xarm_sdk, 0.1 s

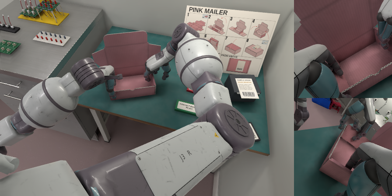R 707 -286 47, 9 0 -100, -33 94 -3, 34, tips 21 20 154, 21 96 154, 8 54 92. L 590 -107 58, 0 -14 -99, -95 -30 4, 35, tips 22 -20 153, 21 -97 154, 9 -55 94. Base. Camera 103 -372 740, 56 12 -82, 21 -98 0
right.set_servo_cartesian([706.8, -285.8, 47.3, -178.2, 4.6, -160.6])
right.set_gripper_position(245)
right.move_thumb(20.9, 20.1, 153.6)
right.move_index(21.2, 96.1, 154.4)
right.move_middle(8.0, 53.6, 92.3)
left.set_servo_cartesian([590.1, -106.7, 57.9, 177.7, -7.7, -72.2])
left.set_gripper_position(250)
left.move_thumb(21.6, -20.3, 153.3)
left.move_index(21.1, -96.7, 154.5)
left.move_middle(8.5, -54.5, 93.7)
base.move(0.0, 0.0, 0.0)

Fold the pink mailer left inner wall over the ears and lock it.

right.set_servo_cartesian([705.6, -288.2, 28.7, -176.9, 3.1, -160.6])
right.set_gripper_position(250)
right.move_thumb(21.0, 20.3, 153.6)
right.move_index(20.9, 95.4, 154.3)
right.move_middle(8.1, 54.9, 98.4)
left.set_servo_cartesian([590.4, -105.6, 37.4, 176.4, -6.0, -71.5])
left.set_gripper_position(247)
left.move_index(20.1, -95.7, 154.4)
left.move_middle(8.7, -54.2, 93.3)
base.move(-0.2, 0.0, 0.0)
